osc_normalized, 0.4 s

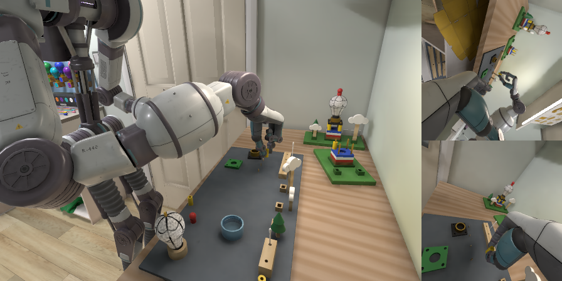R 625 -41 97, 3 3 -100, 69 72 4, 0, tips 21 43 153, 25 71 155, 9 55 78. L 318 127 146, 30 -72 63, -69 29 66, 119, tips 21 14 152, 30 -130 154, 6 -130 154. Base. Camera 632 -689 415, -26 88 -40, 96 25 -7

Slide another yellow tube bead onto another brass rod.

[0.548, 0.155, 0.120, 0.000, 0.000, 0.000, 1.00, 0.000, 0.000, 0.000, 0.000, 0.000, 0.000, 0.000, 0.000, 0.000, 0.000, 0.000, 0.000, 0.000, 0.000, 0.000, -1.00, 0.000, 0.000, 0.000, 0.000, 0.000, 0.000, 0.000, 0.000, 0.000, 0.000, 0.000, 0.000]
